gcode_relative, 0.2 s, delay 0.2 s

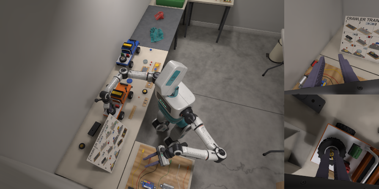R 540 -296 964, 0 0 -100, -52 -85 0, 11. L 518 325 1123, 81 -26 -53, -31 -95 0, 40. Base. Camera 610 601 2441, -23 -50 -84, -86 51 -7

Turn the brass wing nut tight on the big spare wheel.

T1 G91 G1 X0.0 Y0.0 Z0.0 A0.0 B0.0 C-23.7 S0.3
